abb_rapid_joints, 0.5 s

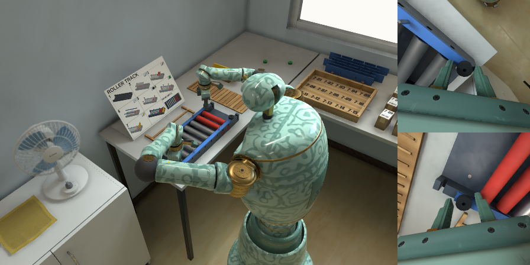R joints 85 44 -69 80 -144 119 137, 588 -307 867, -1 0 -100, -58 81 0, 43. L joints 116 35 -113 114 -111 85 -106, 461 138 870, 1 -1 -100, -38 93 -1, 41. Torso joints 237. Base. Camera -208 875 1998, 43 -59 -69, -83 -55 -5
T_ROB_R: MoveAbsJ [85.2,43.9,-69.4,79.8,-144.0,118.9,137.1], vmax, fine, tool0;
T_ROB_R: g_MoveTo 43.1;
T_ROB_L: MoveAbsJ [115.6,35.1,-112.7,113.8,-111.0,84.7,-106.4], vmax, fine, tool0;
T_ROB_L: g_MoveTo 41.3;
Set_torso [237.3];
Set_base [0.0,0.0,0.0];

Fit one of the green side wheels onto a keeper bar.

T_ROB_R: MoveAbsJ [89.4,46.7,-70.0,81.5,-143.4,123.0,135.7], vmax, fine, tool0;
T_ROB_L: MoveAbsJ [121.0,39.3,-111.2,116.8,-107.8,89.3,-107.2], vmax, fine, tool0;
Set_base [0.0,0.1,0.0];
